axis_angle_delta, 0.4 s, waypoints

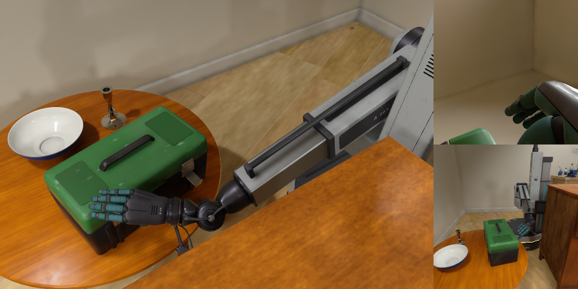R 206 835 177, 73 57 -37, -10 63 77, 86, tips 16 -3 122, 21 97 121, 4 98 123, -12 99 119, -28 97 101. Camera -361 917 937, 58 -39 -71, -55 -83 1

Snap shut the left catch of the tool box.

position: -2.0 -0.8 1.7; rotation: -0.58 0.81 -0.04 1.9; gripper: 9.3; thumb: -0.2 -0.8 0.0; index: 0.0 0.6 -0.2; middle: 0.0 0.7 0.0; ring: 0.0 0.6 0.0; little: 0.0 0.5 -0.3
